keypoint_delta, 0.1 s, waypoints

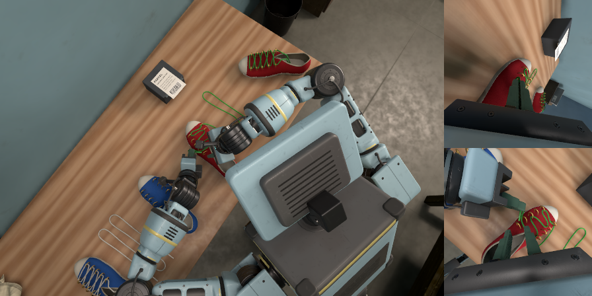R -32 1037 188, -40 92 0, -31 -14 94, 26. L -99 1083 186, 3 66 75, 5 -75 66, 2. Base. Camera 1175, 1 98 19, 100 -1 0

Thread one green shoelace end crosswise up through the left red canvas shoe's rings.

R500501500498498506501500494 L500501501503503497504497503 B500500500
